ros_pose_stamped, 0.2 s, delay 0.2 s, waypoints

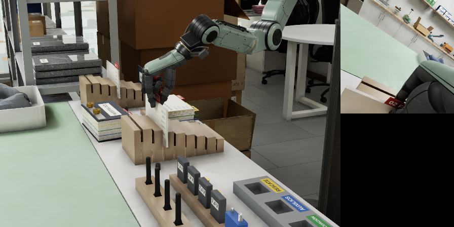R 554 565 163, 12 5 -99, 96 26 12, 0, tips 19 46 148, 22 63 150, 8 52 86, -13 49 78. Base. Camera 286 1945 583, 15 -94 -31, -99 -16 -1
pose: {position: {x: 0.5542, y: 0.5654, z: 0.1635}, orientation: {x: 0.605, y: 0.794, z: 0.053, w: 0.032}}
gripper: {position: 0.0000}
thumb: {thumb_x: 0.0190, thumb_y: 0.0458, thumb_z: 0.1482}
index: {index_x: 0.0222, index_y: 0.0634, index_z: 0.1500}
middle: {middle_x: 0.0079, middle_y: 0.0522, middle_z: 0.0864}
ring: {ring_x: -0.0133, ring_y: 0.0487, ring_z: 0.0775}
base: {forward: 0.0000, left: 0.0000, turn_left: 0.000}

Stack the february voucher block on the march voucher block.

pose: {position: {x: 0.5537, y: 0.5656, z: 0.1851}, orientation: {x: 0.605, y: 0.794, z: 0.053, w: 0.031}}
gripper: {position: 0.0005}
thumb: {thumb_x: 0.0250, thumb_y: 0.0824, thumb_z: 0.1301}
index: {index_x: 0.0302, index_y: 0.0266, index_z: 0.1290}
middle: {middle_x: 0.0079, middle_y: 0.0521, middle_z: 0.0798}
ring: {ring_x: -0.0133, ring_y: 0.0487, ring_z: 0.0724}
base: {forward: 0.0001, left: 0.0000, turn_left: 0.000}
